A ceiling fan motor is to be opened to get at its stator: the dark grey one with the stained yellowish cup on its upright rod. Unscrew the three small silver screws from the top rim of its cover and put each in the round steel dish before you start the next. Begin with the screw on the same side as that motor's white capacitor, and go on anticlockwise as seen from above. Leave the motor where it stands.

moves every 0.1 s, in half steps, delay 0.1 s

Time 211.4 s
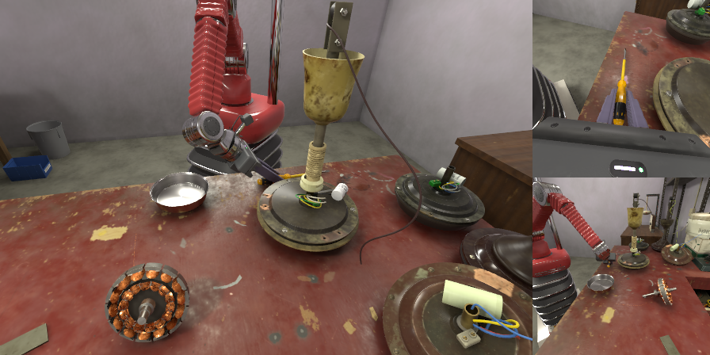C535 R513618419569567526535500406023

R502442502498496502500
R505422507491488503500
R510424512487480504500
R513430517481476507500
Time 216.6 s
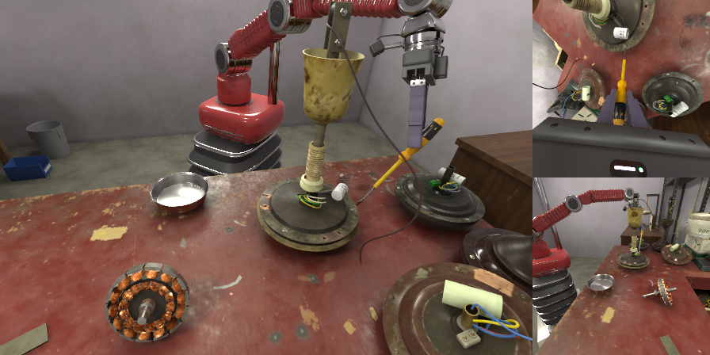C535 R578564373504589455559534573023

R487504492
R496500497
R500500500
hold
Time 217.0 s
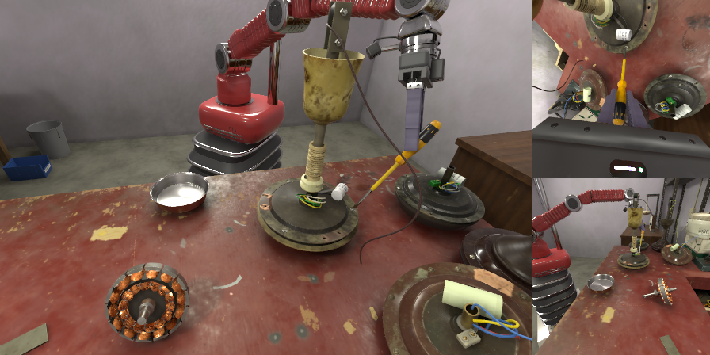C535 R576565372504589455560534573023

hold
hold
R500498500
R500500498
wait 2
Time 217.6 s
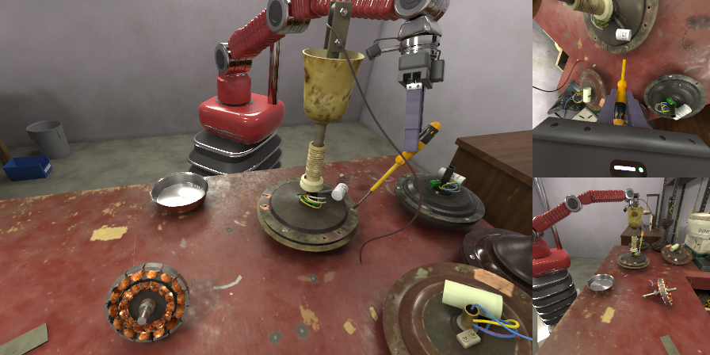C535 R576565371504589455559534573023

hold
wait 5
R500502502
R501504504
R501504504500500500500
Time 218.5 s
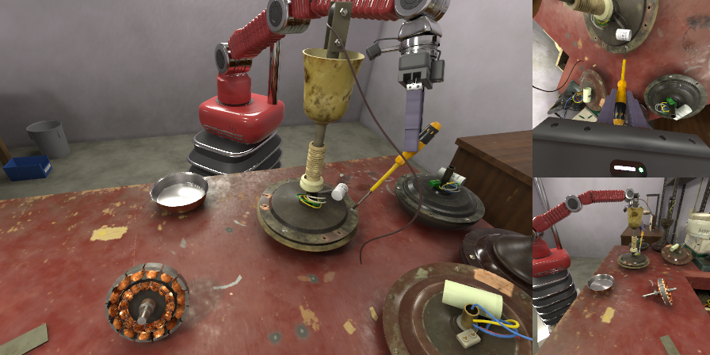C535 R576565372504589455559534573023

R499504504
R499504506
R499504506
R499504506
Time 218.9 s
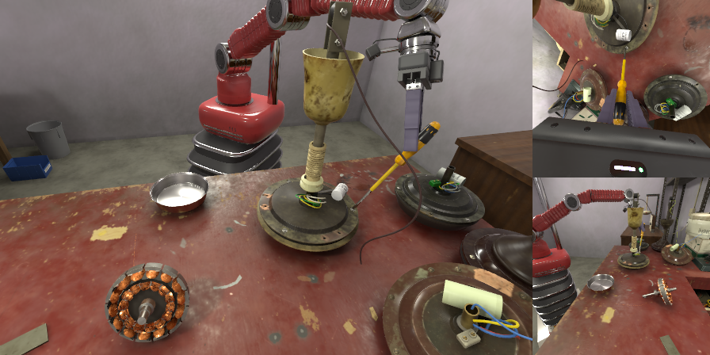C535 R576565372504589454559535573023

hold
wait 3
R501504504
hold
hold
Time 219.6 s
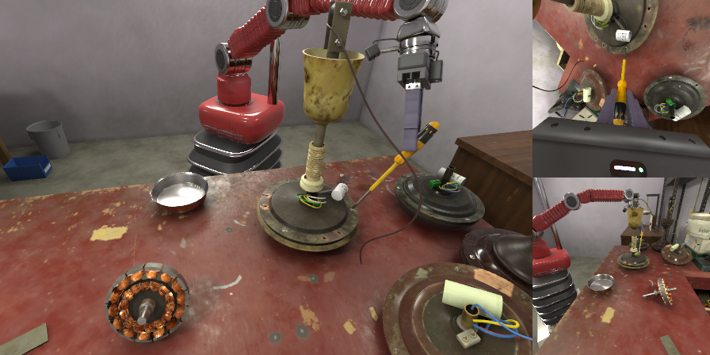C535 R576565372503589454559536573023

R499502506
hold
hold
R501500504
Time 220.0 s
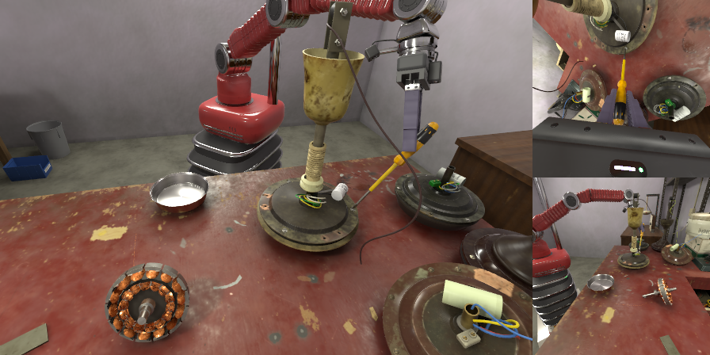C535 R576566373504589454559535573023

hold
hold
hold
hold
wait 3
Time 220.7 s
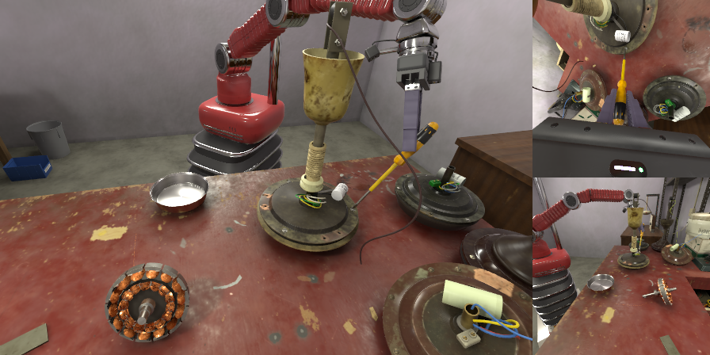C535 R576566373503589454559536573023

R499500504502494498500
R499502504502486498500
R499504506502480498500
R499506508502476498500
R497508518502468502500
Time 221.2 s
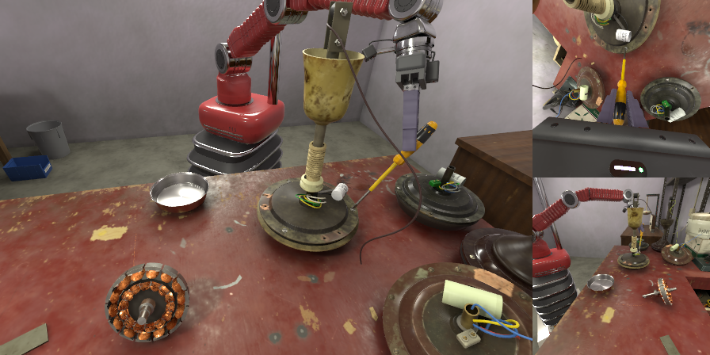C535 R576566374507589455553535577023

R496508524501462504500
R495510530501460506500
R495510532503460507500
R490508533501458508500
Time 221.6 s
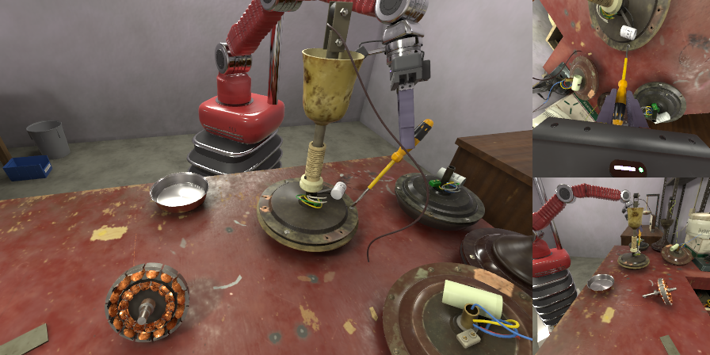C535 R577566379517588456533537587023

R488508534501458508500
R484506534499458508500
R485506528499462508500
R487498516501478508500
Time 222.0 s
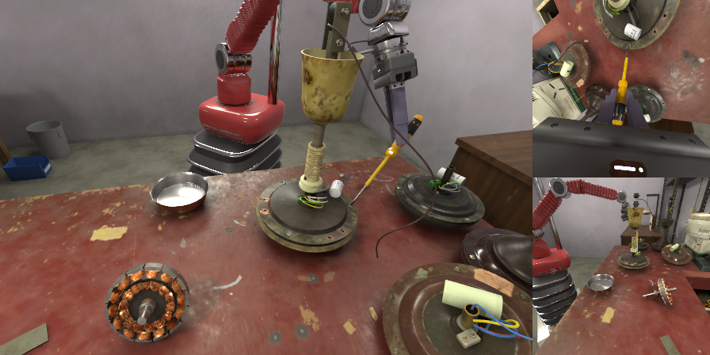C535 R575567385525588461510538592023

R493490503503496507500
R496484499
R498478498
R498478500
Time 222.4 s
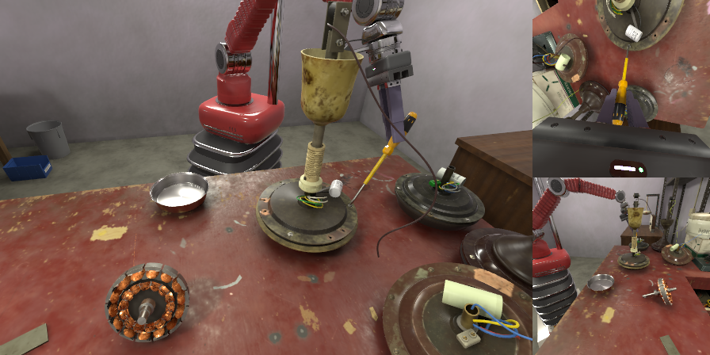C535 R574567386526589463505537593023

hold
hold
hold
hold
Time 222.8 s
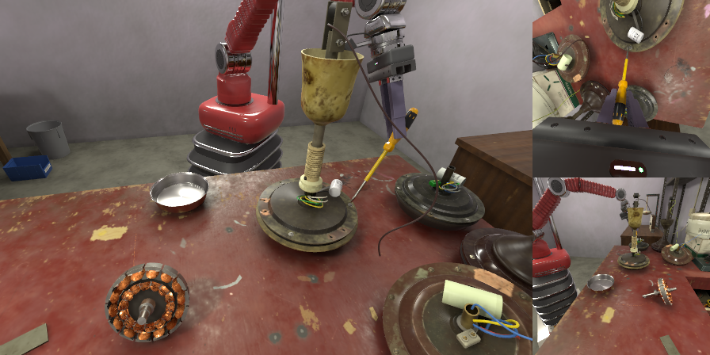C535 R574564386525590463505537593023

hold
hold
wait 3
R504498501498508502500
R508500499498514502500
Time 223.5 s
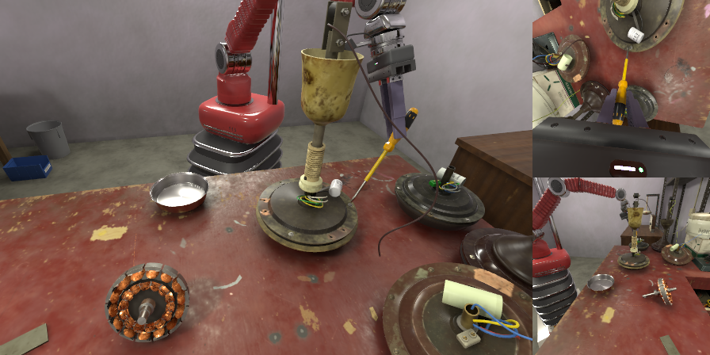C535 R574564386524589463505537593023

R512500500498516502500
R509500497498514502500
R506500499
hold
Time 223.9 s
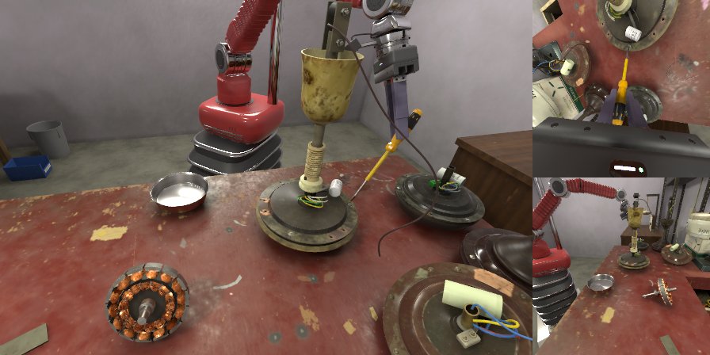C535 R576565386519589459514539591023

hold
hold
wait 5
R502500500
R502502500
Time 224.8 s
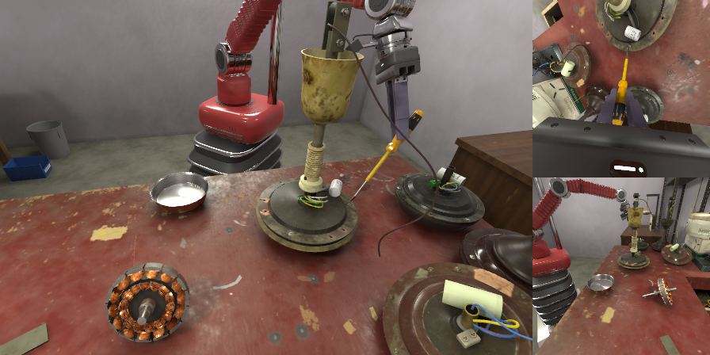C535 R576565386519589459514539591023

R502504498
hold
hold
hold
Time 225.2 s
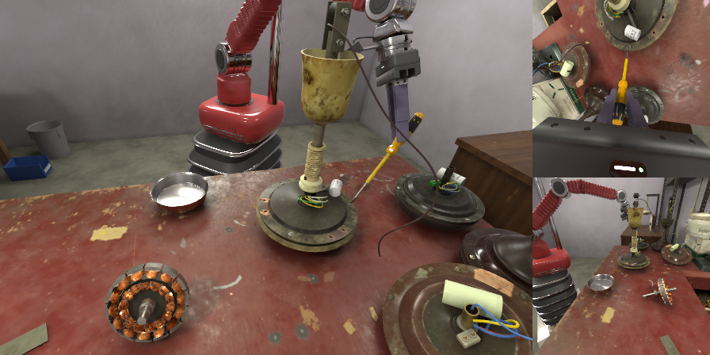C535 R577566386519589459514539591023

hold
R500498500
R500500500
hold
hold
R500498500
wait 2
R500498500
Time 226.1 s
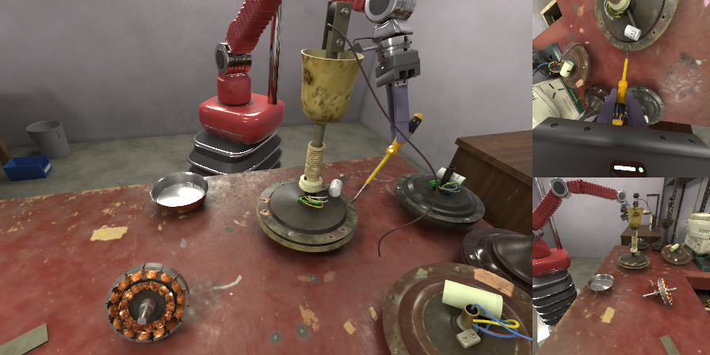C535 R577567385519589459514539591023

R500500500
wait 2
R502500500
R502500498
hold
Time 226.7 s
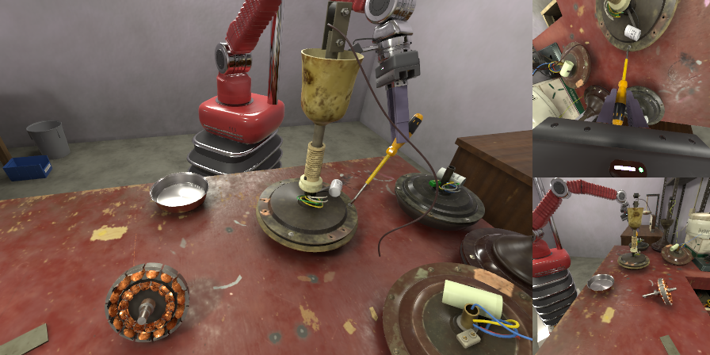C535 R577567385519589459514539591023

R500500500
R500500500
hold
hold
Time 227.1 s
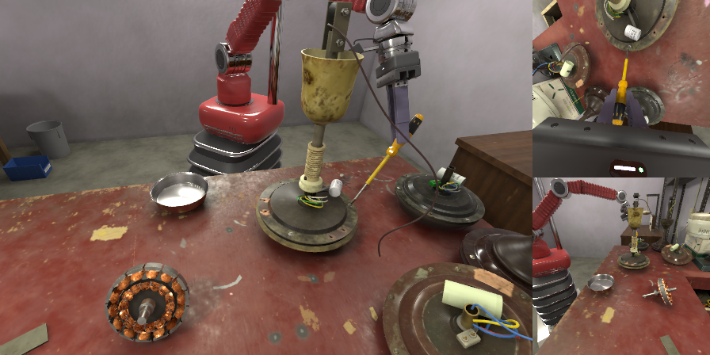C535 R577567385519589459514539591023

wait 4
R500502502
R499502504
R497502504
R497502504
R497502506
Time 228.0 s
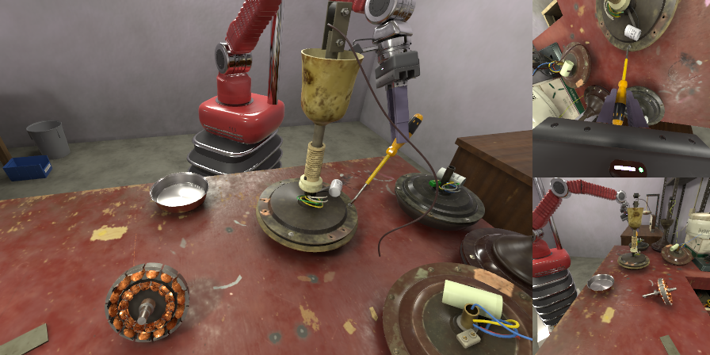C535 R577567386519589458514540591023

hold
hold
hold
R499502504
hold
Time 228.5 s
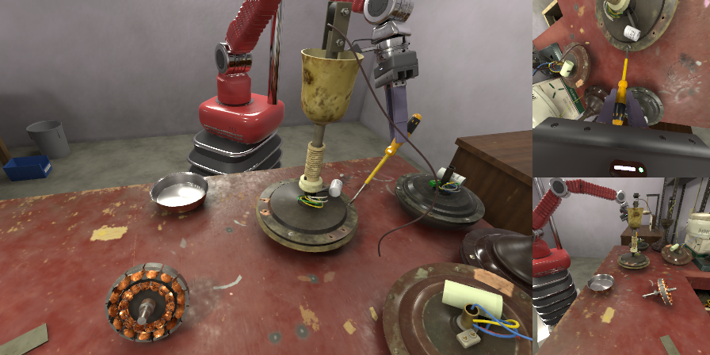C535 R576567386519589458514540591023

hold
R498498502
hold
hold
hold
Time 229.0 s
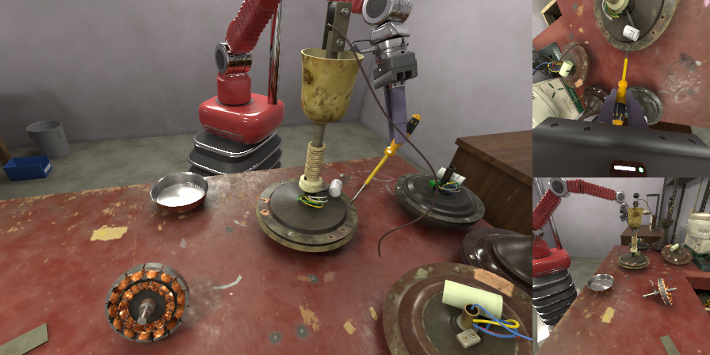C535 R576568386520589458514540591023

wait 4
R497498504502494500500
R495500507502486500500
R492502509502480500500
R492506513500476500500
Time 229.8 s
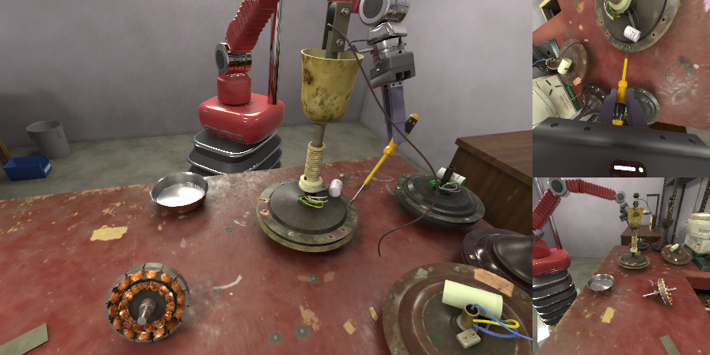C535 R575568388522589460506539592023

R490508521497470504500
R489510527497464508500
R489512529494464509500
R487512530494464509500
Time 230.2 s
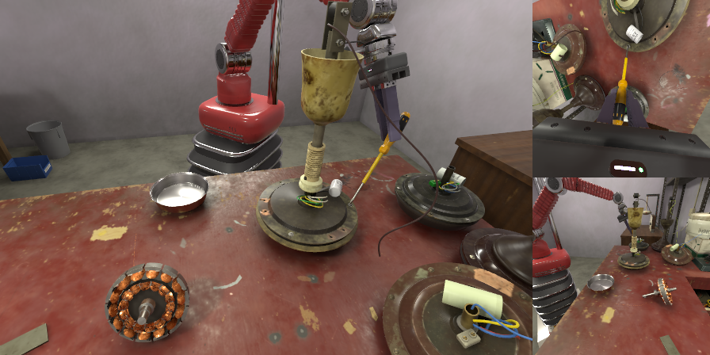C535 R574569393528589464486541590023

R482510531492464509500
R480508531492466509500
R479508529492468509500
R479506527493470507500
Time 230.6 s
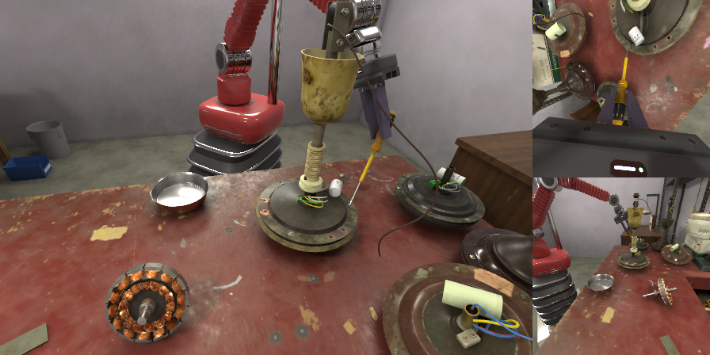C535 R571571399533588466463545581023

R489496514497486506500
R500484502502502502500
R507476497502508502500
R502478498500504500500
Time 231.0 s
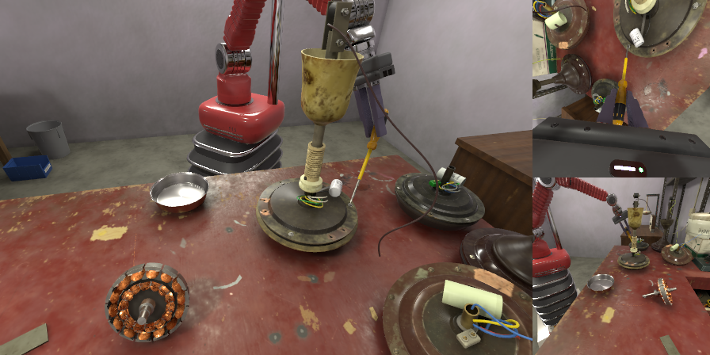C535 R570570400532589467459545580023

R502484500
hold
hold
hold
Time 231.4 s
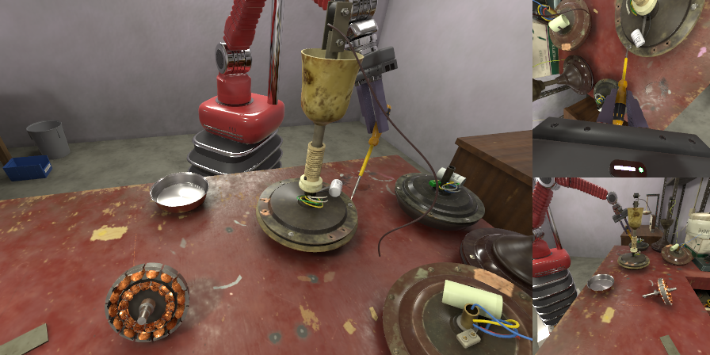C535 R570568400532589467459545580023

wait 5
R511480516502502498500
R523464532505506497500
R524464539511512496500
R514482535519518495500
R507490532524524492500
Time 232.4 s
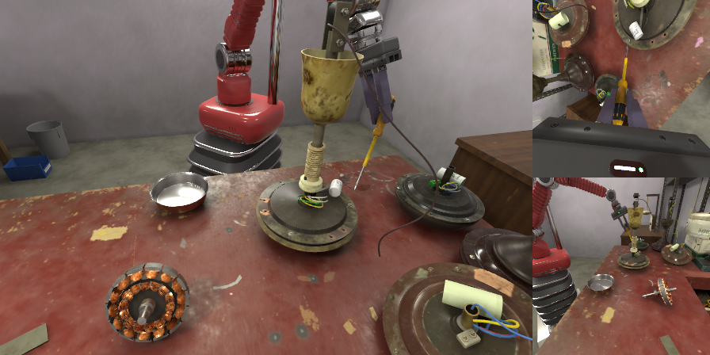C535 R573563406532589469465541584023

R507494532526526490500
R505494531526526492500
R505496531526526492500
R503494531525526494500
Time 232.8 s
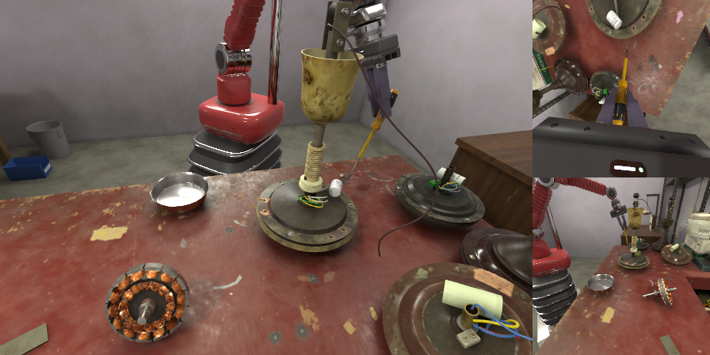C535 R574562412533592478482529594023

R501494531525526494500
R501494531525526496500
R499496530525526496500
R497496528525526496500
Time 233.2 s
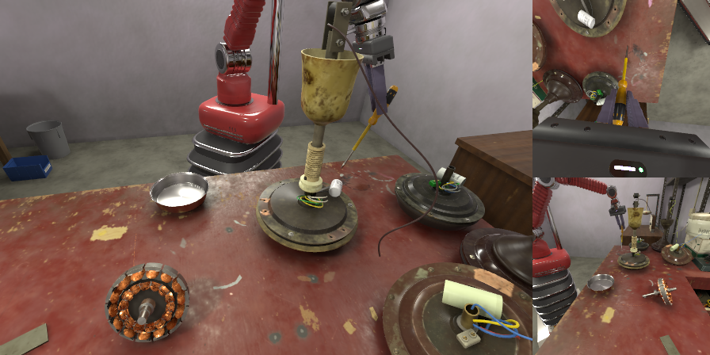C535 R575561419534594489503510599023

R495496528527526497500
R493498527527528499500
R491498527524528500500
R488500524524528500500
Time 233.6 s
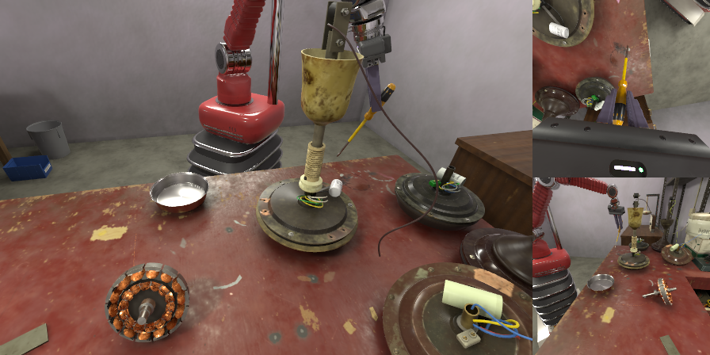C535 R574561424534594500523492597023

R486500524524526500500
R484504522524526502500
R482504519524528502500
R479506517524528502500
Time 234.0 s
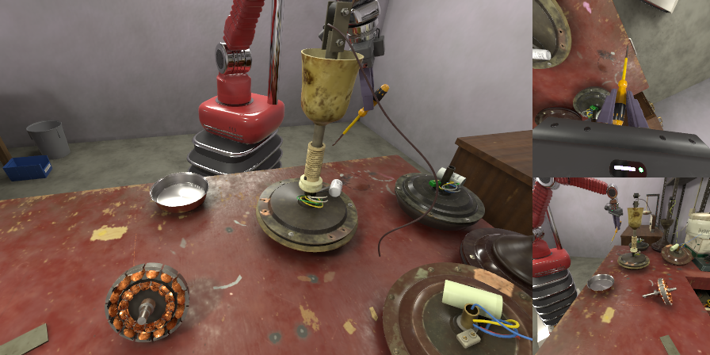C535 R571562429535593509541477588023

R475508516524528504500
R473510516523528506500
R471512513523530506500
R468514511521530506500
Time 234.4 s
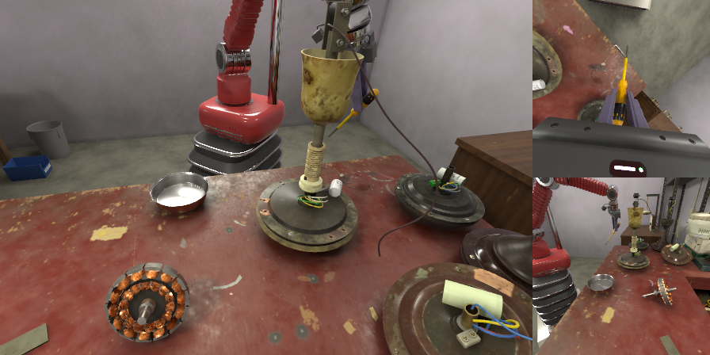C535 R566564432535592516556466575023

R466518510521530506500
R464518508521528506500
R461520505521530506500
R461522505521530508500
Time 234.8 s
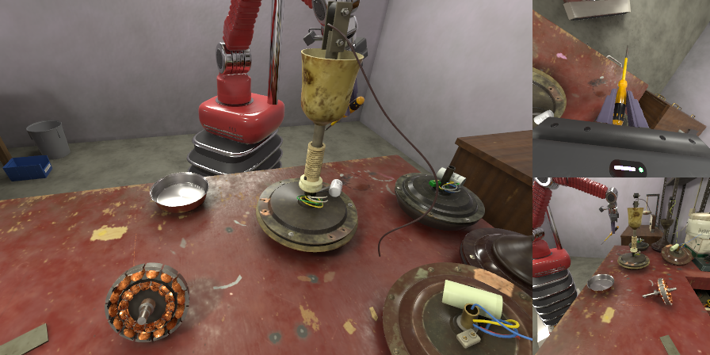C535 R559568434536591523572458556023

R459524505519530507500
R459526505519530507500
R457526503519530507500
R455528502519530507500
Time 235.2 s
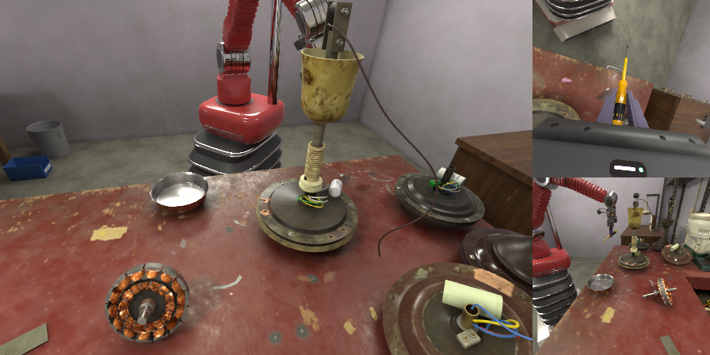C535 R550574435537589528585455529023

R455528500519530507500
R455530500519532507500
R457530501519532507500
R457530501517532505500
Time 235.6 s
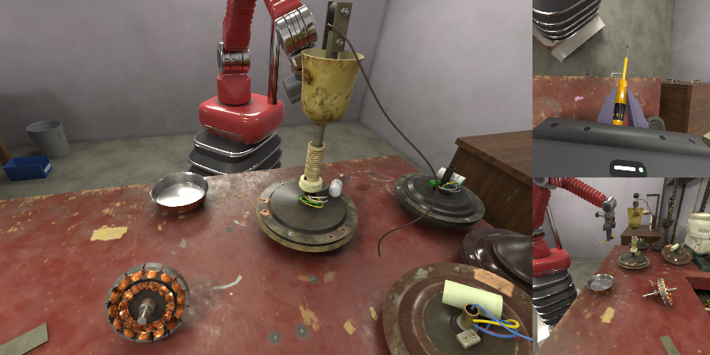C535 R541581435539586531590457504023

R458530499517530505500
R460530497517530507500
R462528496519532507500
R462526496519532505500
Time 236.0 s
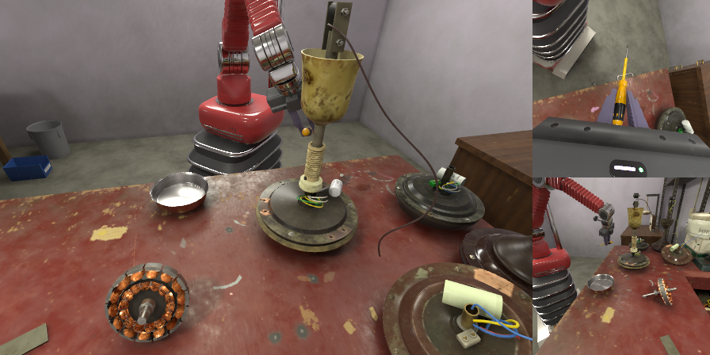C535 R532587435543584533590462479023

R465528494518532503500
R467526492518532503500
R469524489517532505500
R472522487520530503500
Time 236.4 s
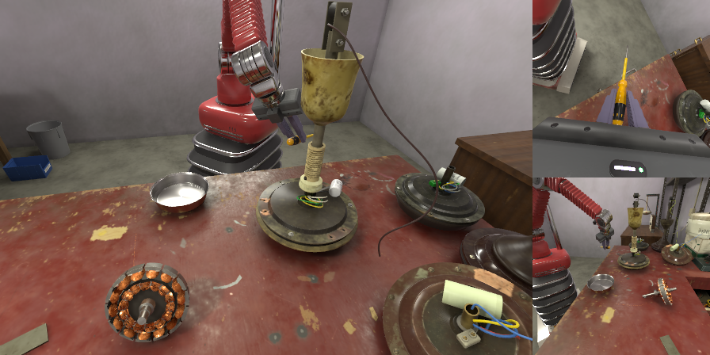C535 R525593433549581533583469454023

R474522485520530503500
R476522484518532501500
R479520480518532501500
R479518478518532499500
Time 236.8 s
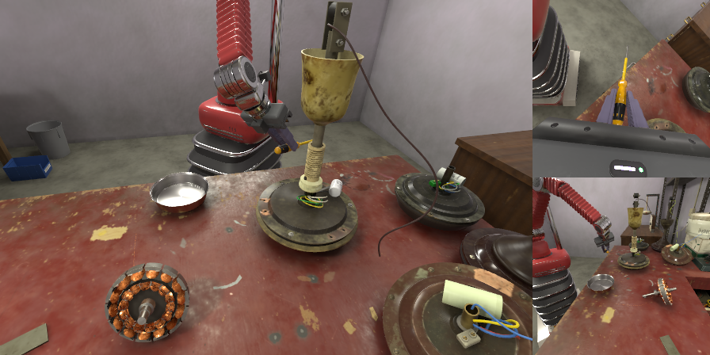C535 R520598430555577532571478433023

R482516475520532499500
R482514473520532499500
R485514471520530499500
R485514471519530497500
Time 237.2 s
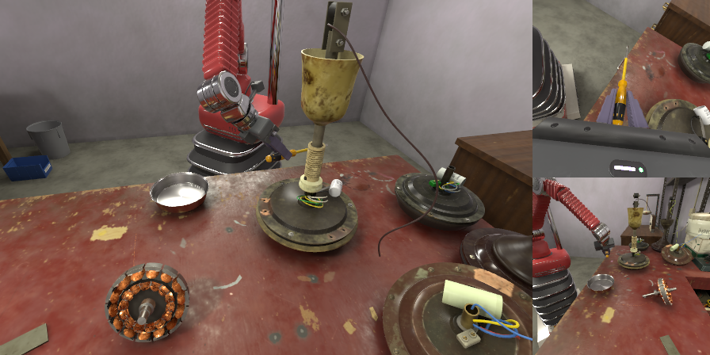C535 R516602425562572530554489416023

R487518471519528497500
R488538478514524498500
R493558485511516498500
R495562491
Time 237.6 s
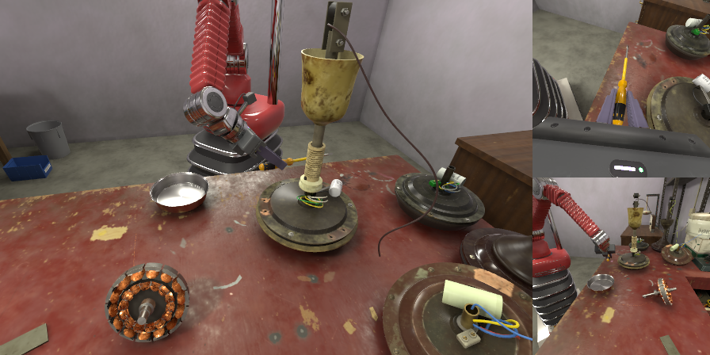C535 R514609420568568527538499407023

R499552496
R500528500500502502500
hold
hold
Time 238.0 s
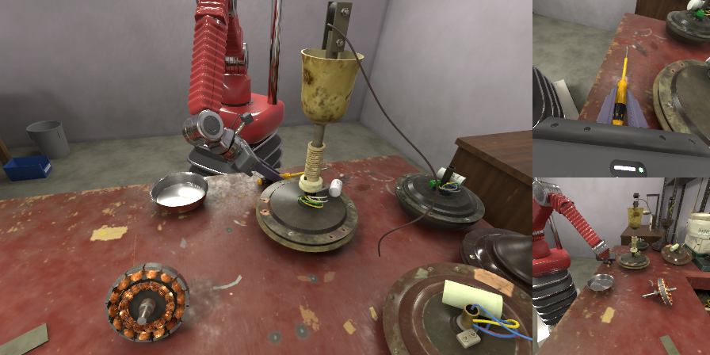C535 R513618419569567526535500406023

hold
R502498502500498500513
hold
R500498500
hold
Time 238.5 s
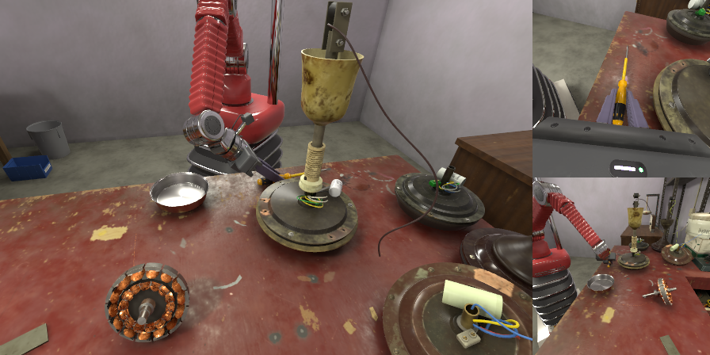C535 R513618419569568526536500407031

hold
hold
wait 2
R500470502
R501444504498500500464
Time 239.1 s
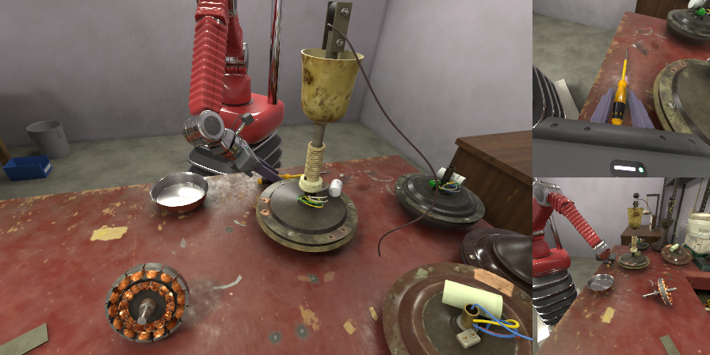C535 R513616419569567527536500407036

R506428511491494503500
R510434522485488507500
R517448529480480513500
R521464532479478515500
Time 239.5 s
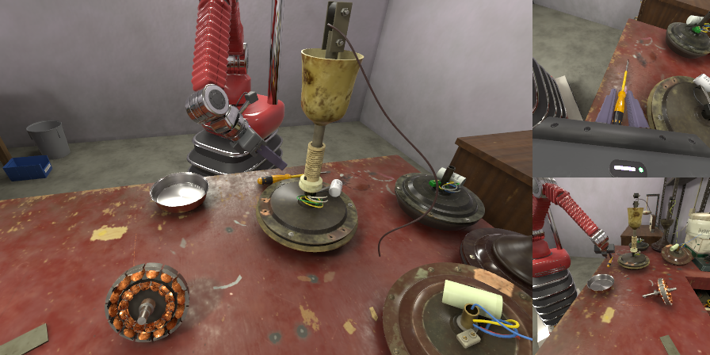C535 R515604422564573524543493410016

R529478531479474517500
R532482528480474519500
R541490523482472519500
R548494518486472520500
